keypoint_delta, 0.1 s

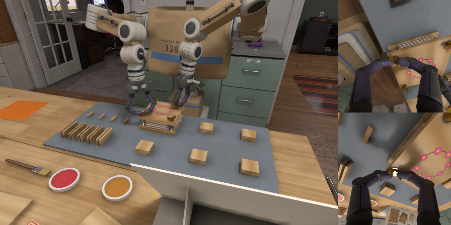R -103 412 690, 9 99 -11, 95 -6 30, 7, tips 0 -12 129, 0 12 132. L 50 411 767, -13 99 -3, -53 -10 -84, 8, tips 0 14 131, 0 -11 130. Base. Camera 482, 0 50 87, 100 0 0

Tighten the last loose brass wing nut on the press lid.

R501499498509501506495501498t500511494i500477483 L499500502501501507496500491t500486490i500520487 B500500500
